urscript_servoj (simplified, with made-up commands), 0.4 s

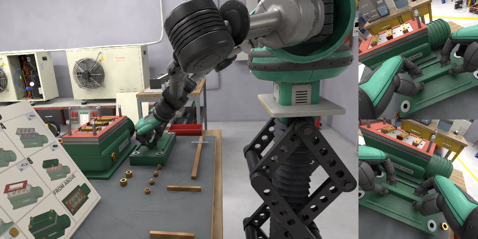R joints 61 48 -89 117 23 -54 94, 448 -42 68, 3 35 -93, 100 -1 3, 7, tips 15 37 124, 24 59 125, 7 59 125, -10 42 56, -22 41 51. L joints 87 45 -118 116 23 -46 113, 451 47 67, 3 -36 -93, -100 1 -4, 7, tips 15 -35 124, 24 -57 126, 6 -57 126, -10 -43 56, -22 -42 51. Torso joints 359. Base. Camera 213 852 374, 16 -95 -27, -99 -15 -6
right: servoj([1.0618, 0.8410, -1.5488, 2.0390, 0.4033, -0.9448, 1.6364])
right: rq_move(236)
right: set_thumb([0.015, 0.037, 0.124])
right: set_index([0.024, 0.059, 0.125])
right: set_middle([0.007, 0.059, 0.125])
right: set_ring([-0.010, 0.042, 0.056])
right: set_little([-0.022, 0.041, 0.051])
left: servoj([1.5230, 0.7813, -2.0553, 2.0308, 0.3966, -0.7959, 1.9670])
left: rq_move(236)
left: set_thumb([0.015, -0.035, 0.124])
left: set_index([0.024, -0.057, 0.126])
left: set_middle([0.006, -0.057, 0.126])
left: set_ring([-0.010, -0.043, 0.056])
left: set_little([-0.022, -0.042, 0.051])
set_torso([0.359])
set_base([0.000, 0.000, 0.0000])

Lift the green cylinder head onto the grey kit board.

right: servoj([1.0512, 0.8440, -1.5474, 2.0419, 0.3890, -0.9404, 1.6401])
right: rq_move(255)
right: set_thumb([0.017, 0.052, 0.119])
right: set_index([0.022, 0.051, 0.122])
right: set_middle([0.006, 0.052, 0.122])
right: set_ring([-0.010, 0.043, 0.056])
right: set_little([-0.021, 0.041, 0.051])
left: servoj([1.5122, 0.7819, -2.0516, 2.0299, 0.3842, -0.7972, 1.9694])
left: rq_move(255)
left: set_thumb([0.017, -0.050, 0.119])
left: set_index([0.022, -0.049, 0.123])
left: set_middle([0.006, -0.049, 0.122])
left: set_ring([-0.010, -0.042, 0.056])
set_base([0.000, 0.000, -0.0002])
